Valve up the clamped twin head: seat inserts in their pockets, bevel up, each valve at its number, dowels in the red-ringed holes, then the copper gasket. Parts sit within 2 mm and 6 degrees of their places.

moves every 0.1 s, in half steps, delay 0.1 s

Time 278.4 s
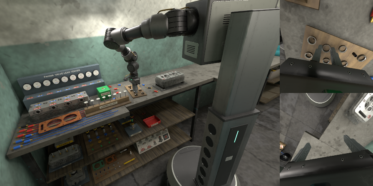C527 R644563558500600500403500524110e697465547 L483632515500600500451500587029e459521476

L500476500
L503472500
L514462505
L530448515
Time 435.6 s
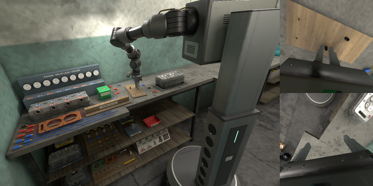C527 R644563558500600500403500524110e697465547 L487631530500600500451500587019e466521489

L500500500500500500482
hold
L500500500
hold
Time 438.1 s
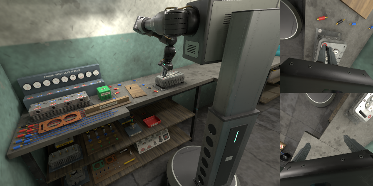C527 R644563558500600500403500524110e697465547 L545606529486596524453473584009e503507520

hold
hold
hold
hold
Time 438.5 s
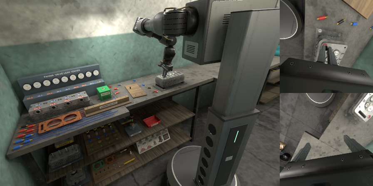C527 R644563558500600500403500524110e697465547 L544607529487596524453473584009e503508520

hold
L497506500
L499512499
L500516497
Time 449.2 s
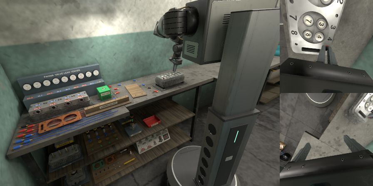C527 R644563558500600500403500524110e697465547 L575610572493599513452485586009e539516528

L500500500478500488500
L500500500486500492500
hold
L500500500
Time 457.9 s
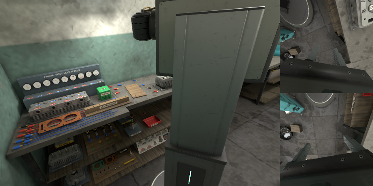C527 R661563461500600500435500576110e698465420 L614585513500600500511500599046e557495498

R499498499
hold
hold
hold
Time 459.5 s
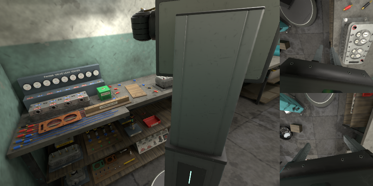C527 R661563461500600500435500576110e698465420 L568591509501600500473500596025e513497513

L381514489500470500500
L381516489500470500500
L381518489500472500500
L381518489499472501500e387512474
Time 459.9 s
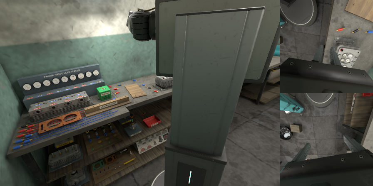C527 R661563461500600500435500576110e698465420 L544594506501600500454500589025e489499512

L382516485499472501500e389508467
L383516484499470501500e386508458
L382516479500470500500e382514447
L382518477500470500500e384522437
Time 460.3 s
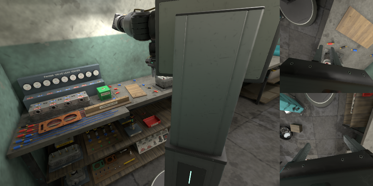C527 R661563461500600500435500576110e698465420 L521597503501600500437500578025e466501505

L383516475501470501500e386522428
L383518472500470503500e393520421
L386516469499470501500e397516411
L386516467500470500500e399510400
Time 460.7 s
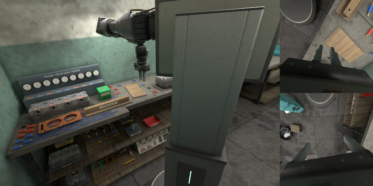C527 R661563461500600500435500576110e698465420 L497601498500600500422500563025e443505491

L387518462500470500500
L388516461500470500500
L388516458500470500500
L390516457501472501500
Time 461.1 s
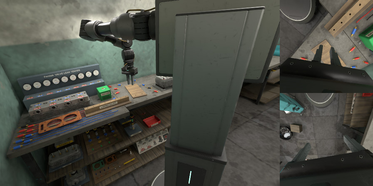C527 R661563461500600500435500576110e698465420 L475605490501600500411501546025e425508469

L391518452501472501500
L392518451499470501500
L394516447499470501500
L395516445500472500500e477502385
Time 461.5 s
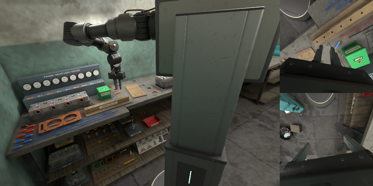C527 R661563461500600500435500576110e698465420 L453608481500600500404500527025e414510444

L395518442500472500500e484508386
L396518441500470500500
L399516438501470501500
L400514436500472503500
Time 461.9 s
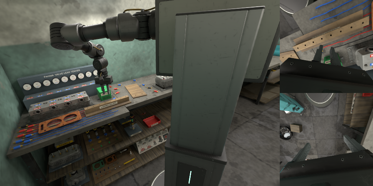C527 R661563461500600500435500576110e698465421 L432612469501600500400501507025e411511422

L400516436500472500500e505502422
L399516435500470500500
L399518435501470501500
L399516435500472503500e508512450
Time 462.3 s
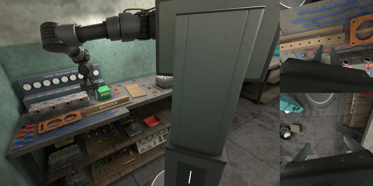C527 R661563461500600500435500576110e698465421 L412615456501600500401501487025e411511406

L399516435499472501500e509518459
L400516436500470500500
L400518436500460500500
L402520438500454500500
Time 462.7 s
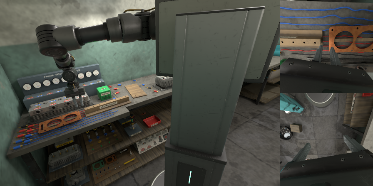C527 R661563461500600500435500576110e698465421 L393618443500600500405500467025e413513398

L409522442499466501500
L419524449
L445524465
L467522480
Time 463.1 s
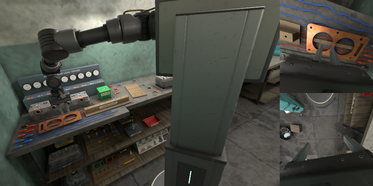C527 R661563461500600500435500576110e698465421 L375623431501600500415501447025e413517399

L486514492
hold
hold
hold
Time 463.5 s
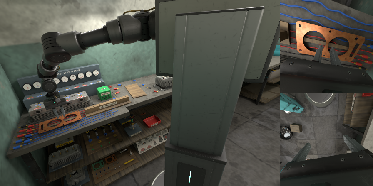C527 R661563461500600500435500576110e698465421 L370626428500600500415500447025e413520402

hold
L500508500
L501516499
L501526499501498501500
L500530497e504534501
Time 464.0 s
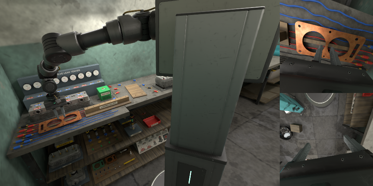C527 R661563461500600500435500576110e698465421 L370627428500600500415500447025e413521402

L499528499e507532504
L500518500500500500476e504526504
L500510500
hold
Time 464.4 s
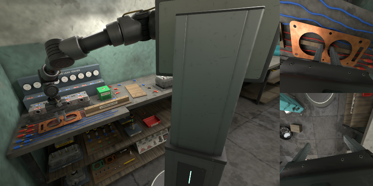C527 R661563461500600500435500576110e698465421 L370632428500600500415500447023e414526403

hold
L500498500
L500486500
L500470500
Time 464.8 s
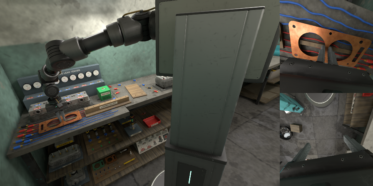C527 R661563461500600500435500576110e698465421 L370633428500600500415500447010e414527403

L503440500
L506412500
L516392507
L527390515
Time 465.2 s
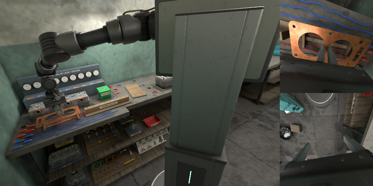C527 R661563461500600500435500576110e698465421 L371620428499600500416499447010e414519399

L545400528
L559416539501506499500
L574438547501530499500
L581460551501558499500
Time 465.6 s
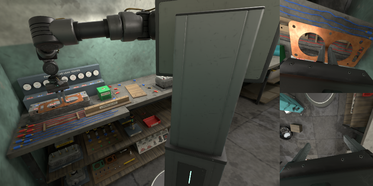C527 R661563461500600500435500576110e698465421 L380601434499600500414500449010e414506392

L591478558501568499500
L598490562501564499500e496496516
L601498565500554500500e492506529
L602502566500550500500e488504539
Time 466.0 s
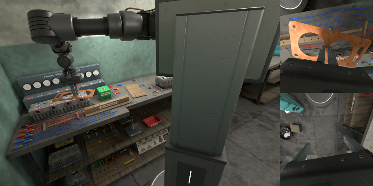C527 R661563461500600500435500576110e698465421 L398597446500600501400500490010e414501392

L602502566501550499500e487502551
L601504565501550499500e488506560
L602504566501548499500e488508571
L602502566501548501500e491512585
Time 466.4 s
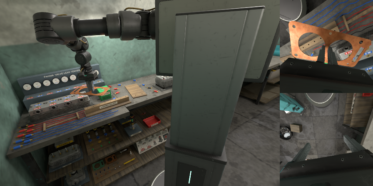C527 R661563461500600500435500576110e698465421 L418598459500600502403500525010e412502402

L602500566501548501500
L602502563500548500500
L602502563501548499500
L601502565501548499500
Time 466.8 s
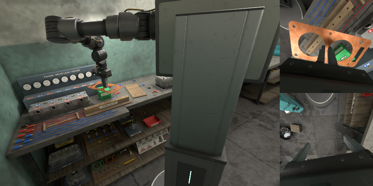C527 R661563461500600500435500576110e698465420 L438598473500600502417499555010e410504421

L602502566501550499500
L604502565500550500500
L604500565501548501500
L601500565500548500500
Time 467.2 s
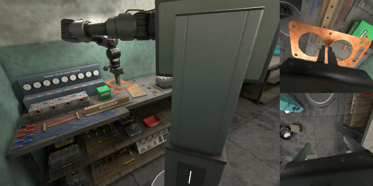C527 R661563461500600500435500576110e698465420 L458599486501600503440499580010e414506445

L601502565501548499500
L602502563501548499500e563506614
L601502562501548499500e572504607
L601498565501548499500
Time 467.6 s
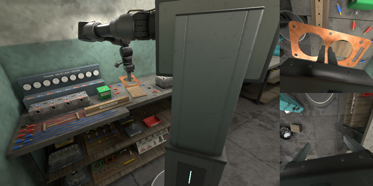C527 R661563461500600500435500576110e698465421 L478600499503600502470499595010e425509469

L601502562500548500500
L602500563501548499500
L601502565501548499500
L601500565501548499500
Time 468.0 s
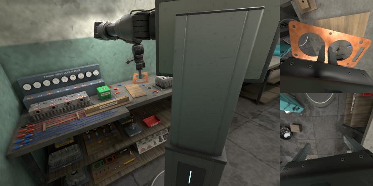C527 R661563461500600500435500576110e698465421 L498600512504600501503499600010e441510489

L602502563501548499500
L602502563501548499500e604498559
L601502565501548499500e606494553
L601500565501548499500
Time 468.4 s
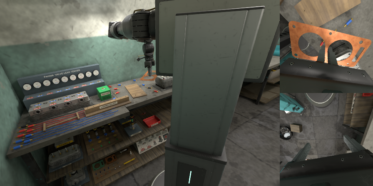C527 R661563461500600500435500576110e698465421 L519601526505600499536499593010e461511503

L600502564501548499500
L602498563501550499500
L595502559501558499500
L592502557501566499500
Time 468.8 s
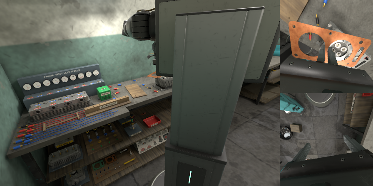C527 R661563461500600500435500576110e698465420 L538602539505600498566499575010e483511511

L584506554501554499500
L575508549503534500500
L561514538503514500500
L546518527
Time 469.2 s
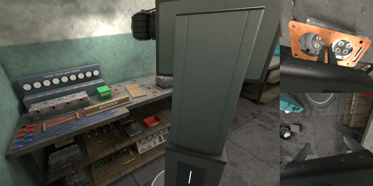C527 R661563461500600500435500576110e698465421 L555603549504600496587498550010e507511514

L522520515501500499500
L507516507
L499508501
L499502499
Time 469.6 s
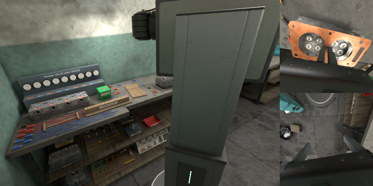C527 R661563461500600500435500576110e698465421 L559607552505600497587497549010e517514513

hold
hold
hold
hold
L500506497
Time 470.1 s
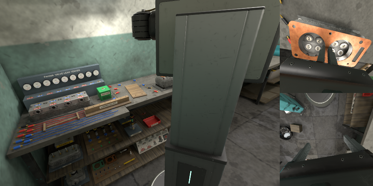C527 R661563461500600500435500576110e698465421 L559607552505600497587497549010e517515513

L501514496499500499500
L503516494
L501510496
hold
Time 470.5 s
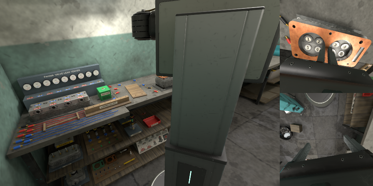C527 R661563461500600500435500576110e698465420 L559610552506600496587497549010e517516513

L503500497
L503500497
L504500496
L501502499503500503500
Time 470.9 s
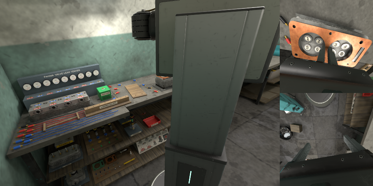C527 R661563461500600500435500576110e698465421 L560611551506600496587497549010e517517513

L500502500503500506500
L499502501504500507500
L499500501504500507500
hold
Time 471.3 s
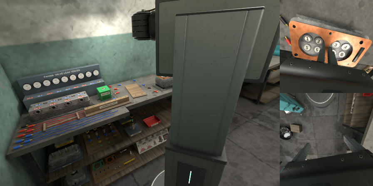C527 R661563461500600500435500576110e698465421 L560611551502600499587499549010e519517512

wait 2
L499500499
L500504497499500501510
L501504499499500501507
hold
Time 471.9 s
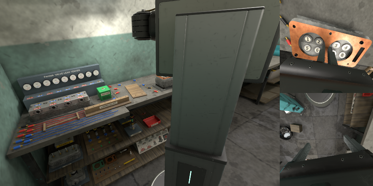C527 R661563461500600500435500576110e698465421 L560612551500600499587500549010e520517512

hold
L497498500500500500528
L497488500
L499470501
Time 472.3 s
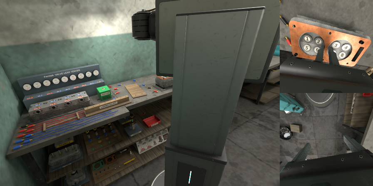C527 R661563461500600500435500576110e698465421 L560612551500600499587501549017e521517512

L500442500
L501418499e485442508
L500396500e483420506
L499388499501500501500e484406502
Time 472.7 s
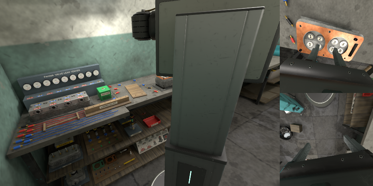C527 R661563461500600500435500576110e698465421 L560602551500600499587500549045e518510513

L499390499e490404496
L501402499e491416492
L501428499500500500500
L500454500
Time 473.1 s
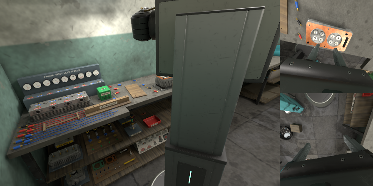C527 R661563461500600500435500576110e698465421 L560581551500600500587500549045e516493513

L500480500
L499492501
hold
hold
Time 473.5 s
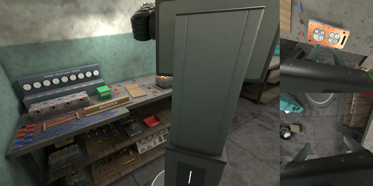C527 R661563461500600500435500576110e698465421 L560574551500600500587500549045e516488512

hold
hold
hold
hold
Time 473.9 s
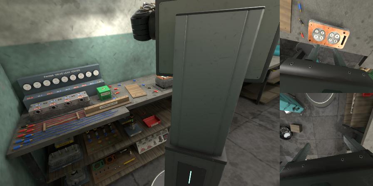C527 R661563461500600500435500576110e698465421 L560574551500600500587500549045e516488512

hold
hold
hold
hold
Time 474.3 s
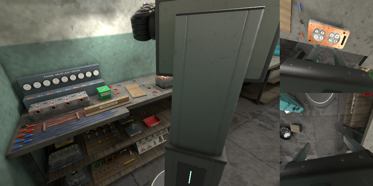C527 R661563461500600500435500576110e698465421 L560575551500600500587500549045e516488512

done
